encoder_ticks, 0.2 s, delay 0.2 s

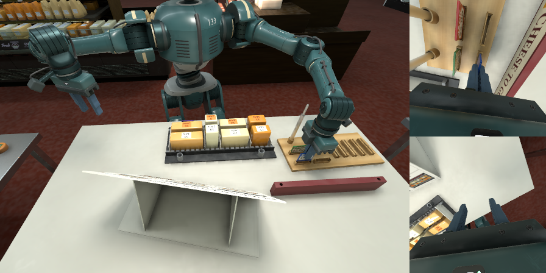R joints 113 95 -91 122 -80 109 -115, 300 -421 231, 0 1 -100, -60 -80 -1, 49. L joints 83 31 -90 57 86 -84 103, 600 255 69, 0 1 -100, 97 -24 0, 3. Torso joints 418. Base. Camera 868 -210 595, -66 20 -73, 31 95 -2
3330,3134,1007,3437,1138,3285,741,49,2996,2396,1019,2702,3031,1092,3224,3,418,0,0,2048

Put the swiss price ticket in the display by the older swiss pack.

3331,3133,1009,3436,1140,3287,741,49,3086,2481,1027,2887,3072,1003,3100,0,417,0,0,2048
